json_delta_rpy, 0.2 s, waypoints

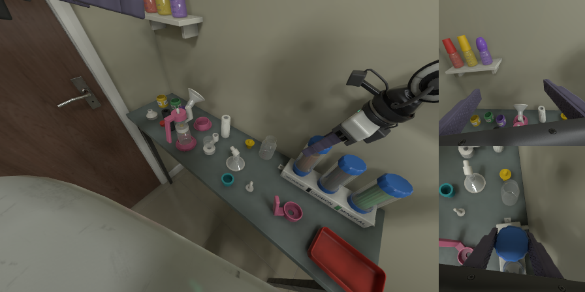R 530 -116 166, 18 29 -94, 85 -53 0, 58. L 379 345 484, 96 -5 -29, -7 -100 -6, 128. Base. Camera 142 32 506, 61 27 -75, 40 -92 0

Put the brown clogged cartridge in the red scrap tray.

{"right": {"position": {"x": 0.0, "y": 0.0, "z": 10.0}, "rotation": {"roll": 0.0, "pitch": 0.0, "yaw": -0.1}, "grip": 0.37}, "left": {"position": {"x": 4.8, "y": -12.5, "z": -6.1}, "rotation": {"roll": -0.5, "pitch": -0.2, "yaw": -3.5}, "grip": 0.69}, "base": {"forward": -0.1, "left": 0.0, "turn_left": 0.0}}
